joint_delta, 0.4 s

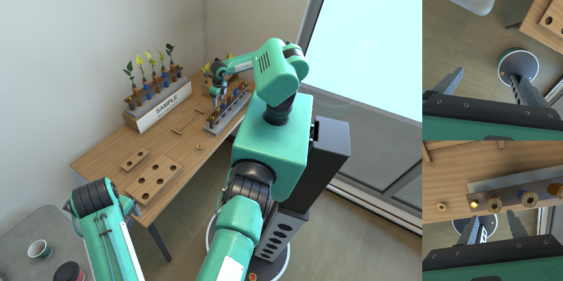R joints 65 89 -70 133 -94 86 -123, 378 -409 1050, 1 0 -100, -23 -97 0, 54. L joints 6 92 19 128 108 -108 41, 365 433 1222, 0 0 -100, 0 -100 0, 110. Torso joints 729. Base. Camera 66 548 1852, 23 -62 -75, -94 -35 0

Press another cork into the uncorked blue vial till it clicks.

R516333438517427521676500 L501498500501499498501500 B500500500
